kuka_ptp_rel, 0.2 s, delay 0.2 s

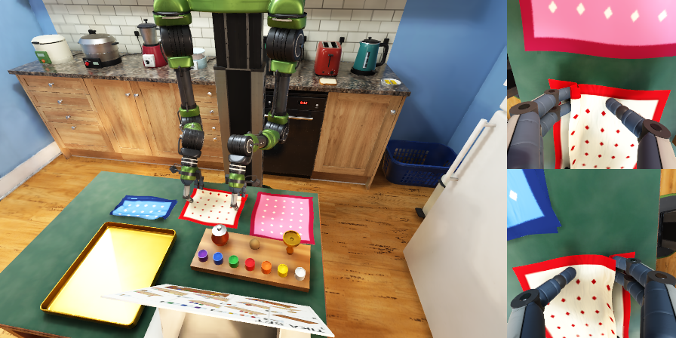R joints -23 -2 118 -18 -81 -153, 469 -90 816, -1 0 -100, -99 11 1, 50, tips 0 -31 144, 12 37 146, -12 35 146. L joints -20 -1 117 -10 -77 -165, 483 95 816, -1 0 -100, 100 -7 -1, 45, tips 0 29 144, 12 -34 146, -12 -33 146. Torso joints 561. Base. Camera 1143 258 1534, -77 -12 -63, -15 99 0

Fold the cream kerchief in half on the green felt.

R: PTP_REL {A1 0.12, A2 0.22, A3 -0.31, A4 0.07, A5 0.11, A6 -0.08}
R: GRIP(59.6)
R: SET_thumb({thumb_x 0.0, thumb_y -8.9, thumb_z 1.6})
R: SET_index({index_x 0.0, index_y 6.0, index_z 0.7})
R: SET_middle({middle_x 0.0, middle_y 7.2, middle_z 0.8})
L: PTP_REL {A1 0.15, A2 0.22, A3 -0.30, A4 0.10, A5 0.09, A6 -0.12}
L: GRIP(57.5)
L: SET_thumb({thumb_x 0.0, thumb_y 10.7, thumb_z 1.6})
L: SET_index({index_x 0.0, index_y -8.2, index_z 0.8})
L: SET_middle({middle_x 0.0, middle_y -7.8, middle_z 0.7})
